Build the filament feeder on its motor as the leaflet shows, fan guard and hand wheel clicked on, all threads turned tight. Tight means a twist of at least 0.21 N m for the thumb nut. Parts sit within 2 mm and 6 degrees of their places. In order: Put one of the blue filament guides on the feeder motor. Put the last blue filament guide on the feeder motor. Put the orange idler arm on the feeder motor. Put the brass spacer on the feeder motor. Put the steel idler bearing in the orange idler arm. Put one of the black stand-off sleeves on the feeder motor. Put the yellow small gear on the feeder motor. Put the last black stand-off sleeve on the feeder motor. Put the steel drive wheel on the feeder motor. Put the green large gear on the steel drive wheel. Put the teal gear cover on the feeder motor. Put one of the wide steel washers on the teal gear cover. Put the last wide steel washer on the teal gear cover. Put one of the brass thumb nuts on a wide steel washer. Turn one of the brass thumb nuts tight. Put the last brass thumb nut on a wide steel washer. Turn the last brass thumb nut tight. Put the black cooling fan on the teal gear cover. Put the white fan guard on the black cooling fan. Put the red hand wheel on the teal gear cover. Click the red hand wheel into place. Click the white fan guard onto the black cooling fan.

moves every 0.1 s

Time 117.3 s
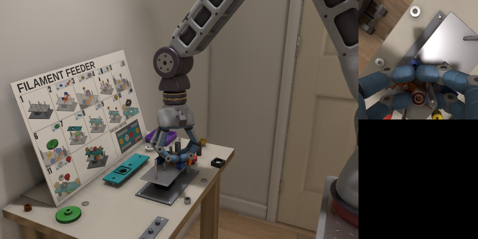C521 R500605451502599486403499476003t518488630i518507630m482516630r482484630e559476433

Rt500487501i500518501m500506501r500494501
Ri500513501m500505501r500495501
hold
Rt500499500i500502500
hold
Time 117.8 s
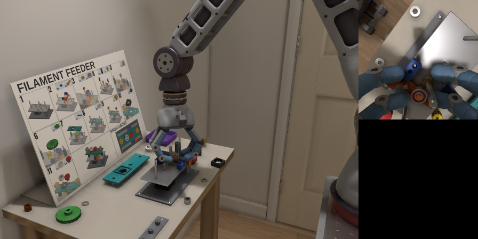C521 R500605451502599486403499476029t518477631i518522631m482521631r482479631e559476433

Rt500501500
Ri500499500
Rt500501500
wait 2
R500488500t500501500
R501476502500502500500
R505469511497509499500
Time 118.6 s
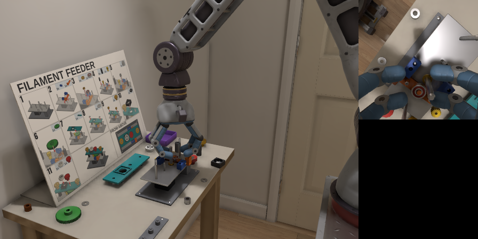C521 R500601451502599486403498477027t518479631i518522631m482521631r482479631e562475431

R510472522493517498500
R514486532489524499500
R517502536487528500500
R518513539486530500500
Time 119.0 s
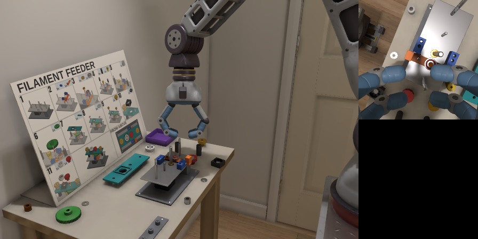C521 R505595462497596473400499508027t518479631i518522631m482521631r482479631e567474438

R518513539487530502500
R518515540488530503500
R518516538489528504500
R514517530491522504500
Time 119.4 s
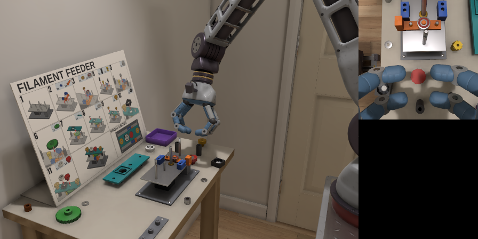C521 R512600477479589461412500548027t518479631i518522631m482521631r482479631e570478452

R510516519495514503500
R505511509498507501500
hold
hold
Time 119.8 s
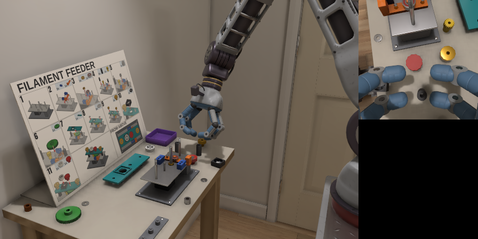C521 R515605482471587460420501560027t518479631i518522631m482521631r482479631e571480458

hold
hold
R498511502
R497523503500500501500
R497526503
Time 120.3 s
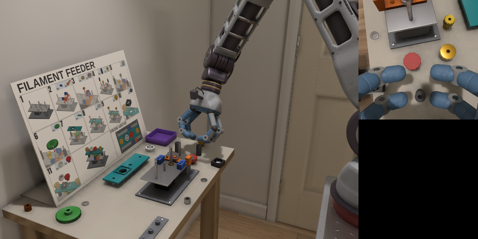C521 R514609483471587460420500560027t518479631i518522631m482521631r482479631e569482460

R500519501
R500511500
hold
hold
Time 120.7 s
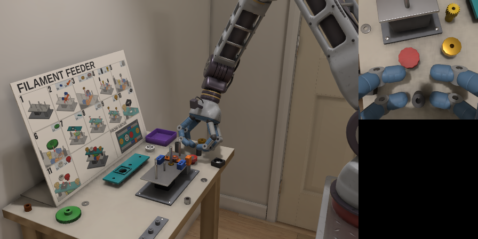C521 R514614483470587460420500559027t518479631i518522631m482521631r482479631e567485463

hold
R500500500t500503500i500496500m500496500r500504500
Rt500505500i500495500m500495500r500505500
R500501500i500495500m500495500r500505500
Rt500503500i500495500m500495500r500505500
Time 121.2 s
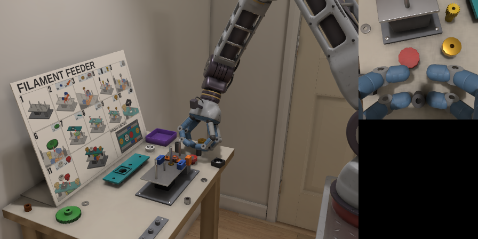C521 R514615483470587460420500559017t518484631i518517631m482517631r482483631e567485463

Rt500502500i500495500m500495500r500505500
Rt500503500i500495500m500495500r500505500
Rt500503500i500495500m500499500r500501500
Rt500504500i500495500m500500499r500500499
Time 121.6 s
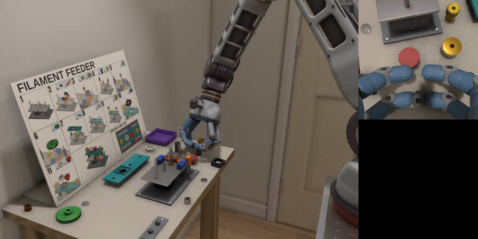C521 R514615483470587460420500560009t518487631i518511631m482514631r482486632e567485463

Rt500504500i500495500
Rt500504500i500495500
Rt500504500i500495500
Rt500504500
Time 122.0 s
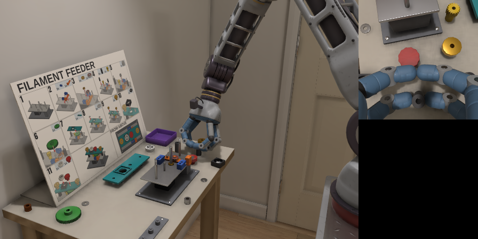C521 R514615483470587460420500560000t518491631i518506631m482515631r482485631e567485463

Rt500504500
Rt500504500
Rt500501498i500496497m500497498r500504498
Ri500495497
R500497500t500501498i500494497m500496499r500505499
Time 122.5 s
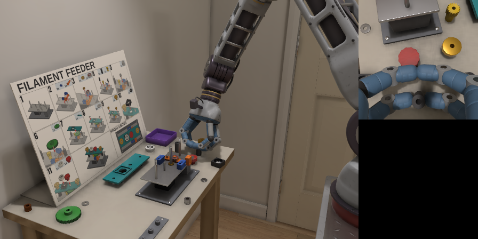C521 R514615483470587460420500560000t518493631i518505631m482514630r482486630e567485463

R499488498m500496499r500504499
R496477494500501500500
R490468485500503500500
R485463476500505500500
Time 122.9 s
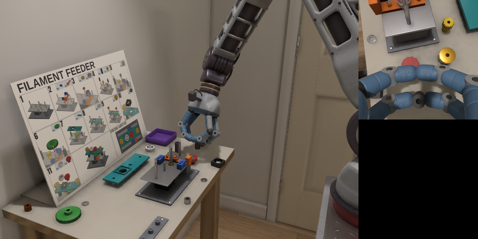C521 R513608481470587460420500560000t518492631i518504631m482514630r482487631e569480458

R480462468500506500500
R478464465500507500500t500502499i500496498
R477467465500507500500
R480472468499507500500t500501499i500497498
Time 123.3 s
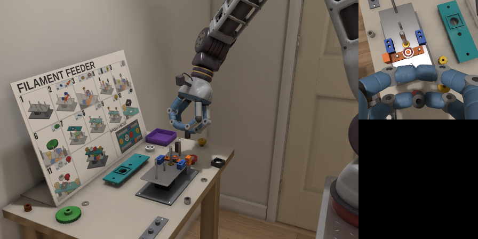C521 R503592467466587464427500568000t518492631i518504631m482514630r482487631e574472443

R484483475499505500500
R489493483499503500500
R494499492
Ri500497498
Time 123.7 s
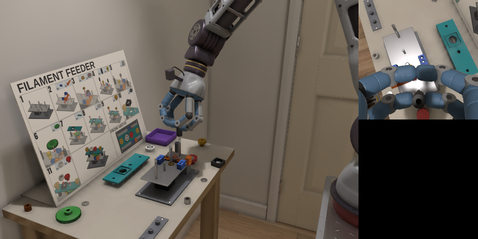C521 R498587459464587465431500572000t518492631i518504631m482514630r482487631e575470437

hold
hold
R501502500
R501504499
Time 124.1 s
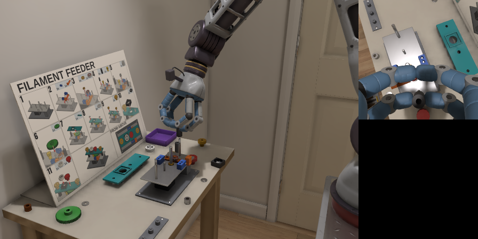C521 R498588459464587465430500572000t518492631i518504631m482514630r482487631e575471437

R501506499
R500508499i500498498
R500512500
R500517500t500501499
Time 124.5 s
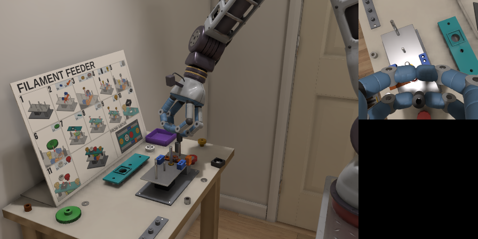C521 R498592459464587465430500572000t518492630i518505631m482514630r482487631e574471438

R500523500501501500500
R500526500t500501499
R500522500
R501516500
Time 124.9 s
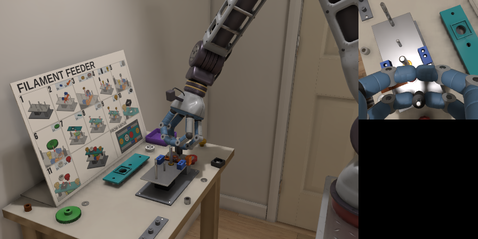C521 R498601459464587466431500572000t518492630i518504630m482514630r482487631e569474442

R500508500
hold
hold
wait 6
Rt500498500i500502499m500498499r500501499
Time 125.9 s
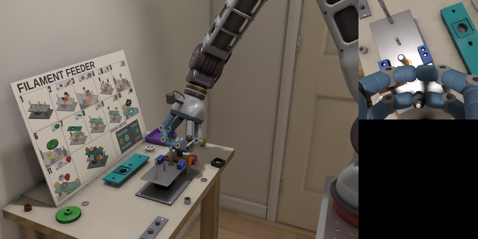C521 R498602459464587466431500572000t518491630i518505630m482514630r482487631e567475443

Rt500492500i500510500m500502500r500497499
Rt500488501i500515501m500505501r500495500
Rt500491500i500514501m500505500r500495500
Ri500508500m500504500
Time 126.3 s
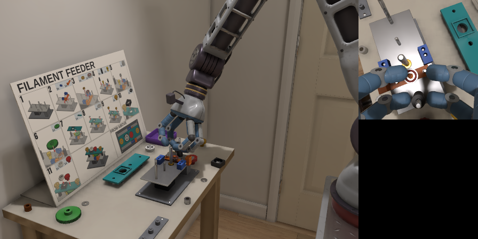C521 R498603459464587466431500572022t518480631i518518631m482518631r482482631e567475443

Rt500499500i500503500
hold
hold
Rt500501500i500499500
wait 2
R500488500t500499500i500501500m500501500r500499500
R499476501500502500500
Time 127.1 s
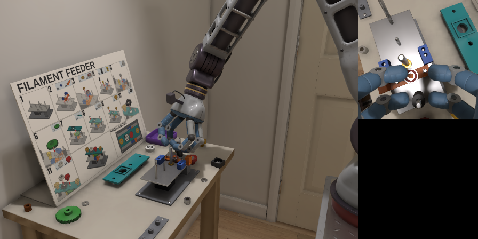C521 R498601459464587466431500572022t518481631i518519631m482520631r482481631e568475442

R495472503502510498500
R489478506503519495500
R485489507504527493500
R484501509504531492500
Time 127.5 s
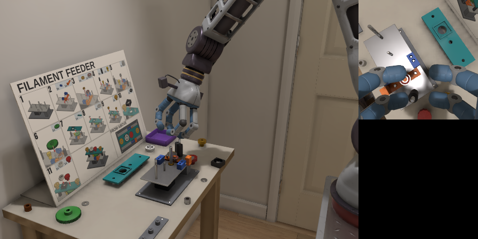C521 R494592462462590478450500587025t518480631i518520631m482520631r482480631e573471436

R483510510504532491500
R484514511503532491500
R484516511502532491500
R486516510501532491500
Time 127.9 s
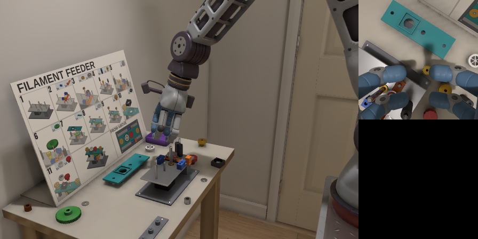C521 R489597466468594496487500599025t518480631i518520631m482520631r482480631e567473434

R486516511500532490500
R486517511499531490500
R488520510498527492500
R492519507498522494500
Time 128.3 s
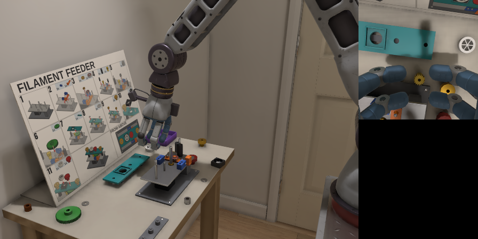C521 R483604471481598506530500595025t518480631i518520631m482520631r482480631e556479437

R496513504499513497500
R498505502500505499500
hold
hold
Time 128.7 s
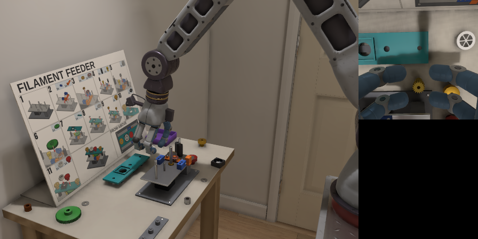C521 R482608473486599507544500590025t518480631i518520631m482520631r482480631e552482438

R501512499
R502523500
R501526500
R501519500
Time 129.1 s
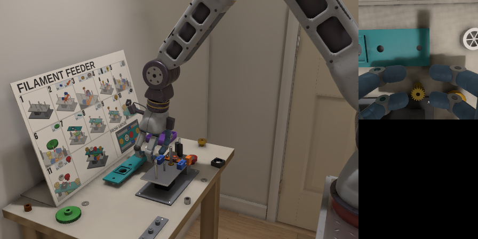C521 R482615473486599507544500590025t518480631i518520631m482520631r482480631e549484440

R500511500
hold
R500500500
R500500500500501500500
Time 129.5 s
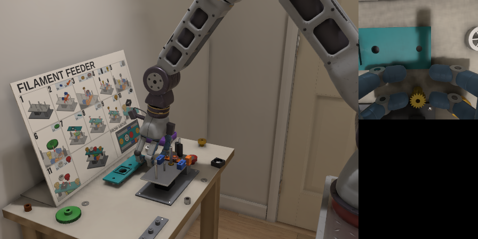C521 R482618473486599507544500590025t518480631i518520631m482520631r482480631e547486440

hold
hold
Rt500502500i500498500m500498500r500502500
R500501500t500506500i500495500m500495500r500505500
hold
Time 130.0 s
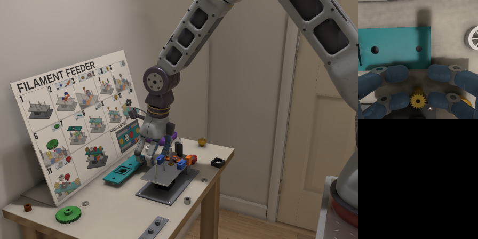C521 R482618473486599507545500589018t518483631i518517631m482518631r482482631e547486440

Ri500495500m500495500r500505500
Rt500503500i500495500m500495500r500505500
Ri500495500m500495500r500505500
Rt500503500i500495500m500500499r500500499
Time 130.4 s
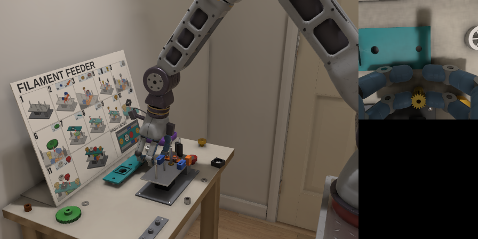C521 R482618473486599507545500589010t518487631i518513631m482514631r482486631e547486440

Rt500503500i500495500m500501499r500500499
Rt500504500i500495500
Rt500504500i500495500
Rt500504500i500496500
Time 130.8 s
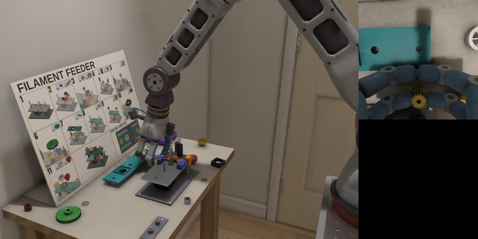C521 R482618473486599507545500589000t518491631i518506631m482516631r482485631e547486440

Rt500504500
Rt500504500
Rt500500499i500497498m500497499r500503499
Rt500500498i500496497r500504498
R500497500t500501498i500494497m500495499r500505499
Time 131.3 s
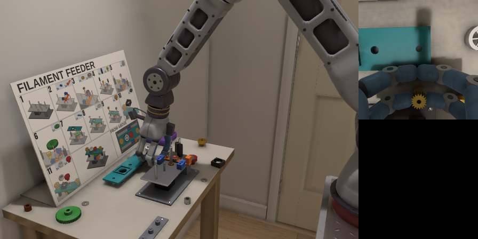C521 R482618473486599507545500589000t518492631i518506631m482515630r482486630e547486440

R500487499i500495498r500504499
R501474495500502500500
R504462485500507500500
R507458474500513500500r500504498
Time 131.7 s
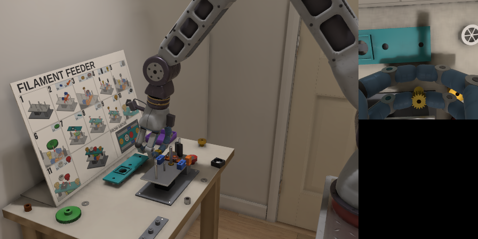C521 R483611471486599508547500588000t518492631i518504631m482515631r482486631e553481437

R509459464500518500500
R511466458500521500500
R512475455500523500500i500497498
R511488460499520499500
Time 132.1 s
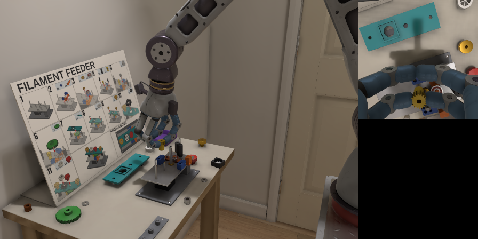C521 R487594454488599512571500570000t518492631i518504631m482515631r482486631e564473425

R507505474499513499500
R503516489499506500500t500501499
R501514497
R501504500500501500500
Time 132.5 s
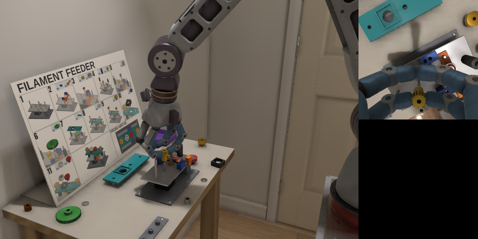C521 R489598447490599512579500561000t518492631i518504631m482515631r482486631e563473422

hold
hold
hold
R499502501i500498498
R499504502
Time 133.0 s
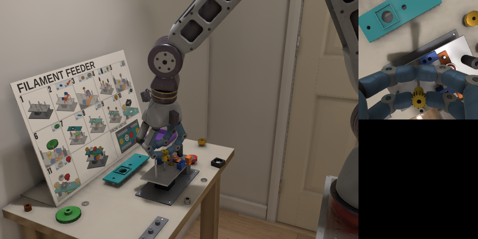C521 R489598447490599513579500561000t518492631i518504630m482515631r482486631e563473422

R499506501
R500506500
R500510500t500501499
R500513500
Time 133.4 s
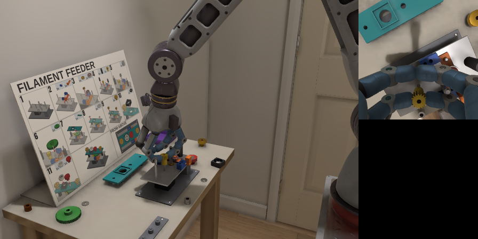C521 R489601447490599513579500561000t518492630i518505630m482515631r482486631e561474423

R500514500
R500511500
R500507500
R500503500
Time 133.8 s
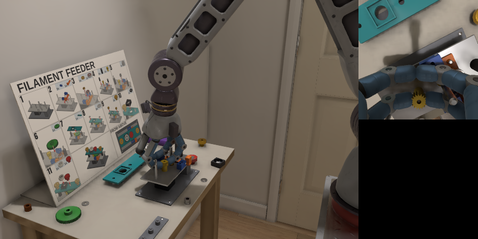C521 R489605447491599513579500561000t518492630i518505630m482515631r482486631e558475424

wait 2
Rt500500499i500499499m500497498r500503498
Rt500495500i500506500m500500499r500500499
Rt500490501i500513501m500503500r500496500
Rt500490501i500515501m500504500r500495500
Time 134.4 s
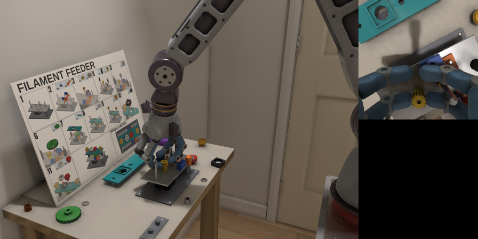C521 R489605447490599513579500561011t518485631i518512630m482516631r482484631e558475424

Ri500511501m500504500r500495500
Ri500505500r500497500
Rm500501500r500499500
hold
Rt500501500
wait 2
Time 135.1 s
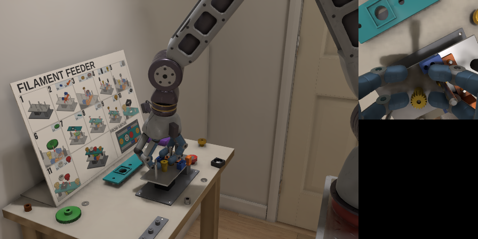C521 R489605447490599513579500561023t518481631i518519631m482519631r482481631e558475424

R500488500t500498500i500502500m500502500r500498500
R500474500
R500458500i500501500
R500451502500498500500
